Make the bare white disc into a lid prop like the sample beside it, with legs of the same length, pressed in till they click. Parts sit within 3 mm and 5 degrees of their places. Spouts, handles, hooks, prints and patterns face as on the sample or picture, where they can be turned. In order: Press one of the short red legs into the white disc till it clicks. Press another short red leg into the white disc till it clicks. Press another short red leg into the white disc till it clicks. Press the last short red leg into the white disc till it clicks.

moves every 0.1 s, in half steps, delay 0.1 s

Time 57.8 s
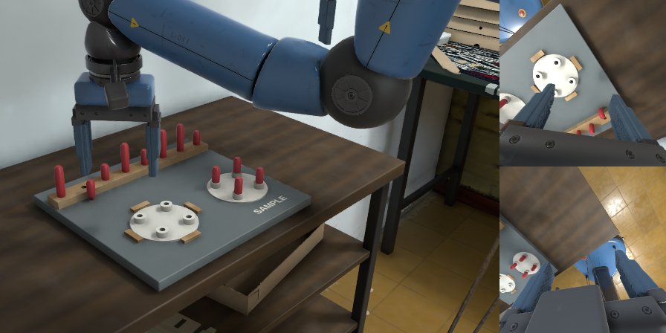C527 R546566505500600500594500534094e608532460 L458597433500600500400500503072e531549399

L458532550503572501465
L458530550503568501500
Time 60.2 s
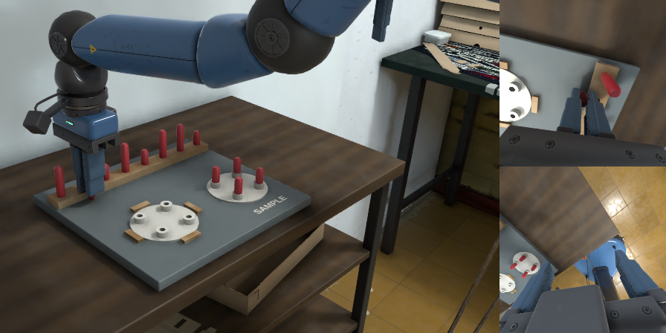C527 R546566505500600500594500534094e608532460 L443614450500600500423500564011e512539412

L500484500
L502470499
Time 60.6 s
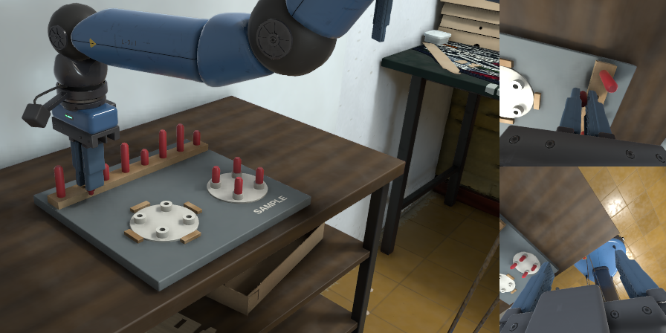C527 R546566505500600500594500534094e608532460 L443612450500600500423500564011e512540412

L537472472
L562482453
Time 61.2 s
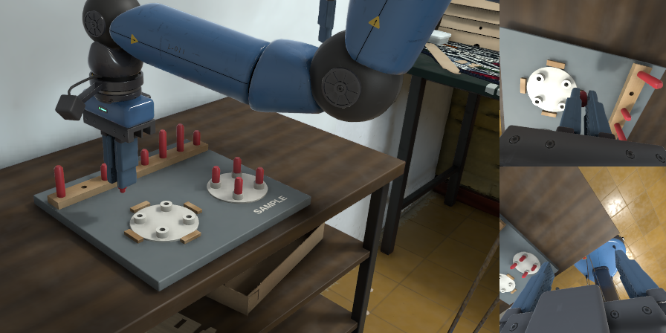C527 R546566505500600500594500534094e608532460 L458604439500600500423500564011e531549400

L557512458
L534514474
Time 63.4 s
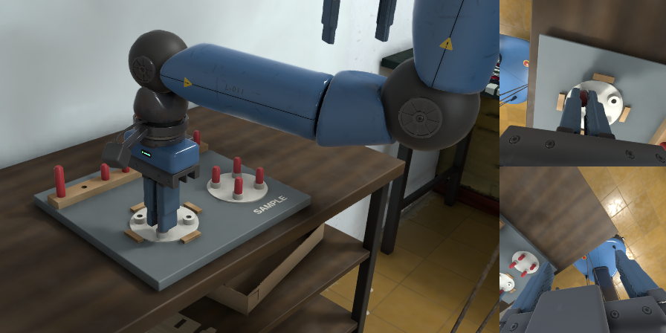C527 R547566505499600500594501534094e608532460 L473613426500600501423499564011e545552393

L502506499
L500504500
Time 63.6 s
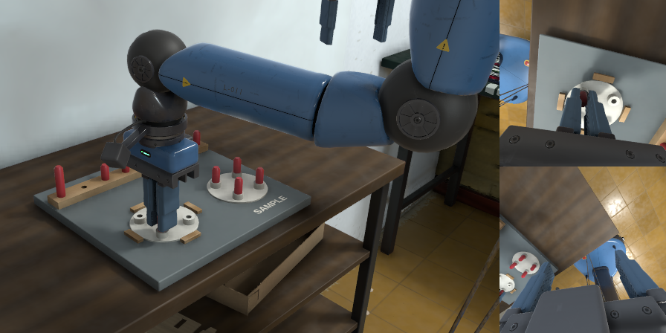C527 R546566505500600500594500534094e608532460 L473613426500600500423500564011e545552393

hold
hold
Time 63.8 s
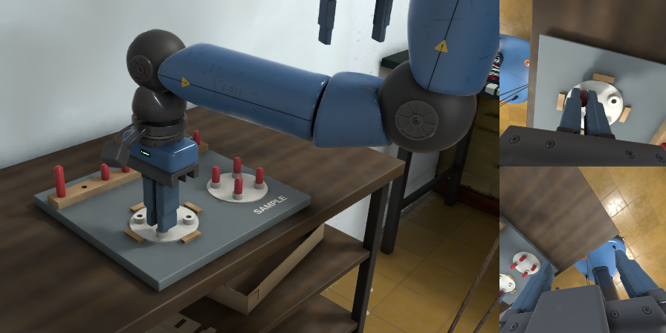C527 R546566505500600500594500534094e607532460 L473613426501600500423500564011e546552393

hold
L500504500500500500519
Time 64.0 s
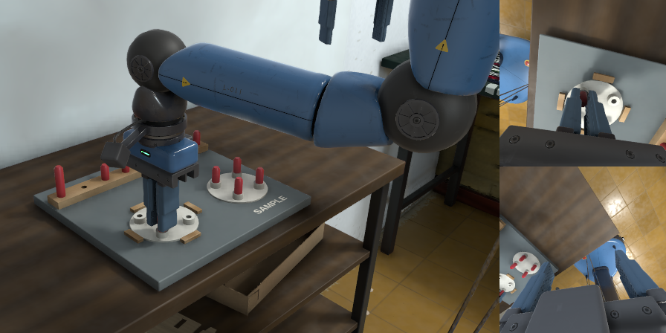C527 R546566505500600500594500534094e607532460 L473613426500600500423500564011e546552393

hold
hold
hold
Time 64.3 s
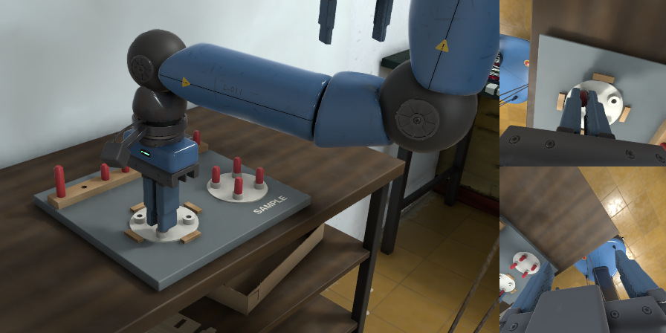C527 R546566505500600500594500534094e608532460 L473613426500600500423500564011e546552393

hold
hold
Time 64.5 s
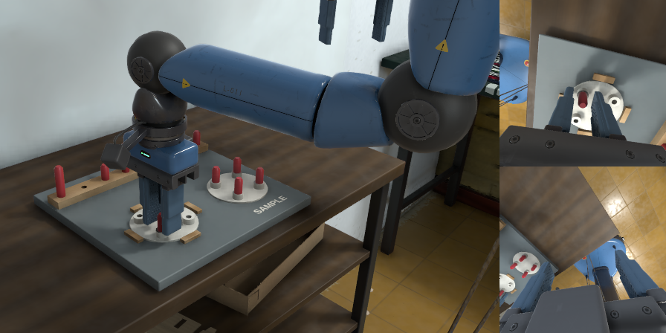C527 R546566505500600500594500534094e608532460 L473614426500600500423500564030e546552393

L502496499
L502484499
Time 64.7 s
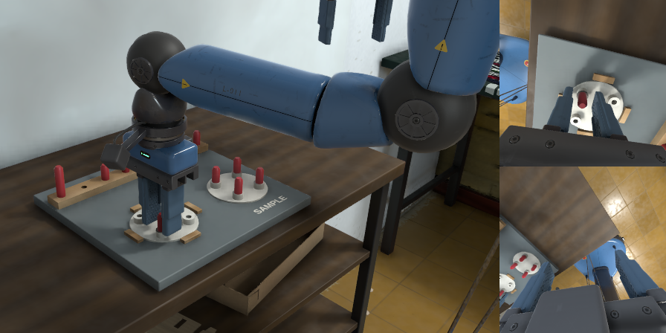C527 R546566505500600500594500534094e608532460 L473614426500600500423500564030e546552393

L500468500
L500452500
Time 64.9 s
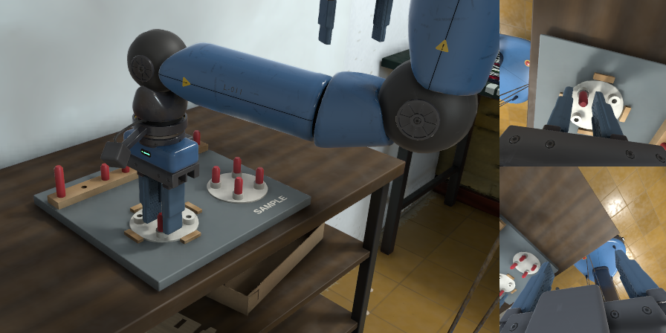C527 R546566505500600500594500534094e608532460 L474612426500600500423500564030e546552393

L497444504
L487458518
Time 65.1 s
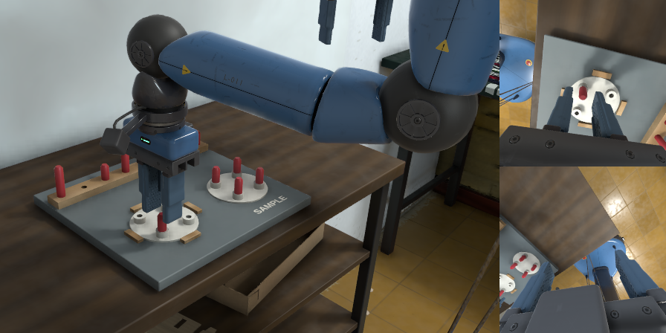C527 R546566505500600500594500534094e608532460 L474607426500600500423500564030e546552393

L472478537
L454494559
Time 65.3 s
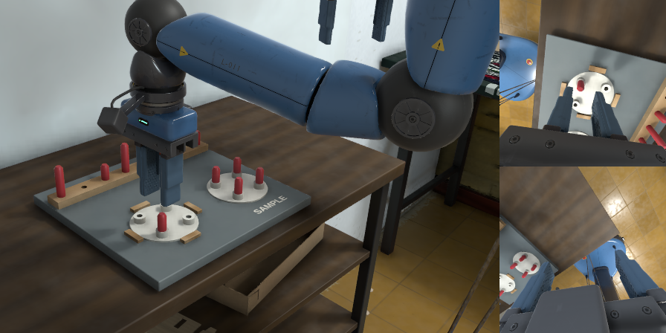C527 R546566505500600500594500534094e608532460 L473603427500600500423500564030e544552394

L439502578
L433506585
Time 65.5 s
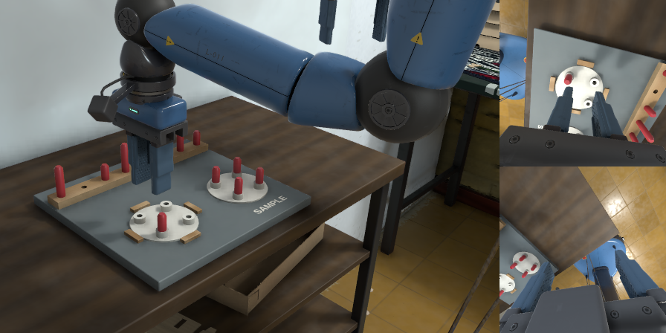C527 R546566505500600500594500534094e608532460 L467601434500600500423500564030e538551397

L433508585
L437512583
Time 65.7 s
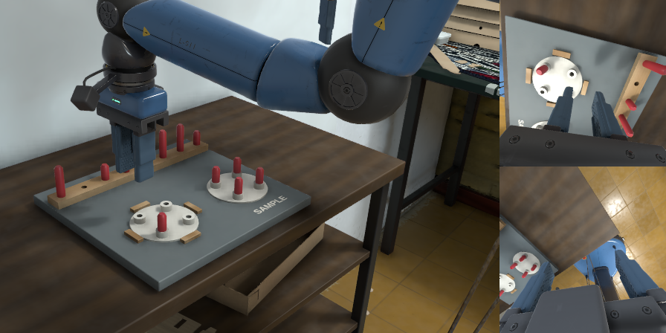C527 R546566505500600500594500534094e608532460 L460602444501600500423501564030e529548404

L442514576
L460516554
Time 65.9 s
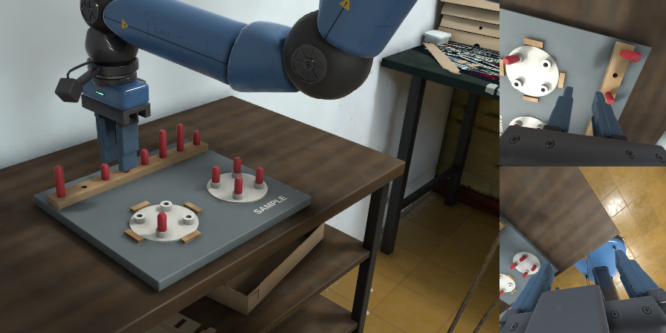C527 R546566505500600500594500534094e608532460 L453603453501600500423501564030e520543410

L475514530
L488510513
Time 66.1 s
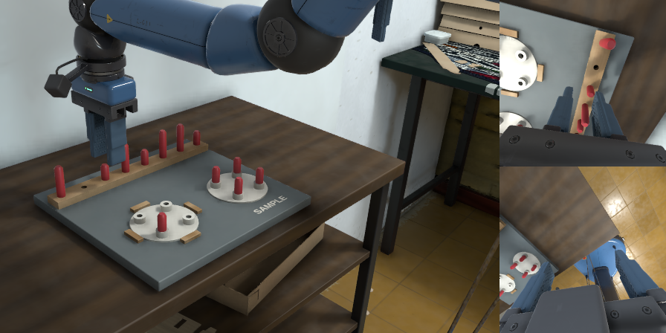C527 R546566505500600500594500534094e608532460 L448605459501600500423501564030e514539416

L497502504
hold
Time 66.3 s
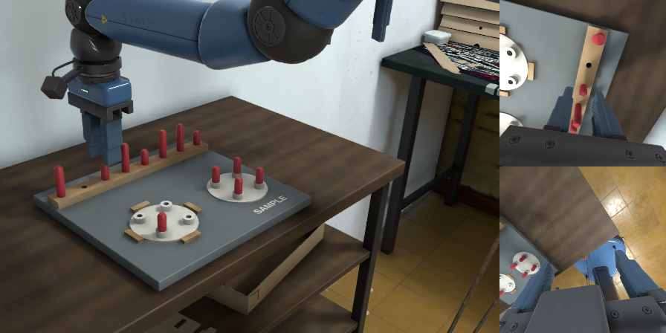C527 R546566505500600500594500534094e608532460 L446606461501600500423501564030e512537417

hold
L501514497
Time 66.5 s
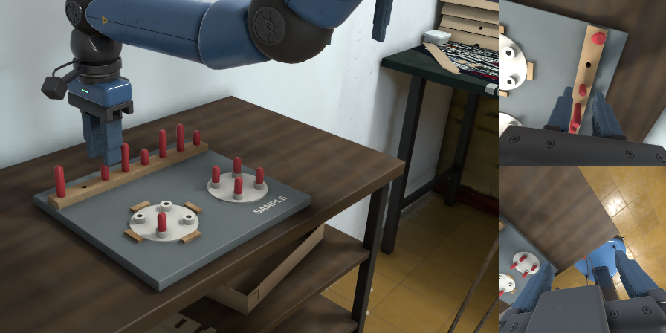C527 R546566505500600500594500534094e608532460 L446606462500600500423500564030e512538417

L499526498
L500530500
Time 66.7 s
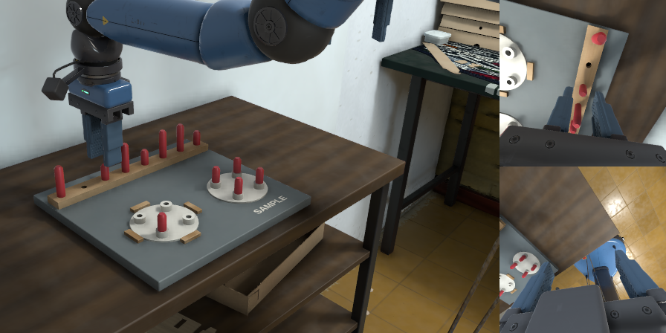C527 R546566505500600500594500534094e608532460 L446608461500600500423500564030e512538417

L500528500
L500516500
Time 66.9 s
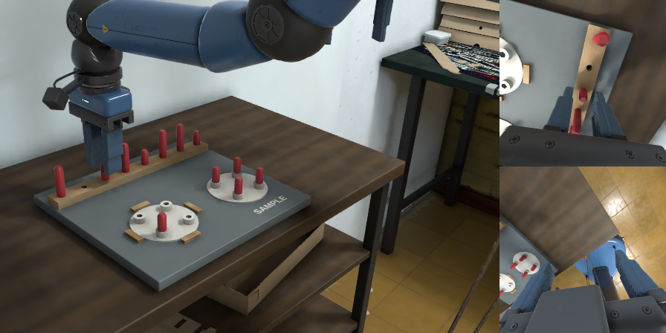C527 R546566505500600500594500534094e608532460 L446611461500600500423500564030e511537417

hold
hold
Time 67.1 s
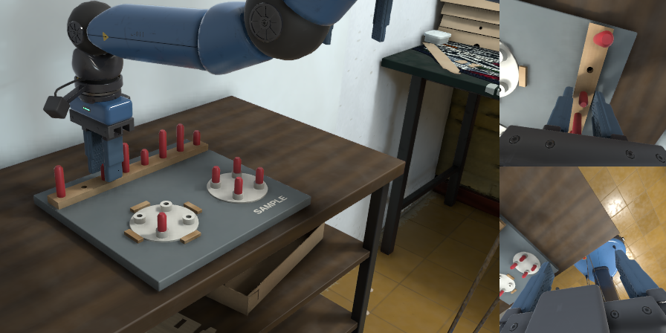C527 R546566505500600500594500534094e608532460 L446613461500600500423500564030e511537418

L502500499500500500470
hold
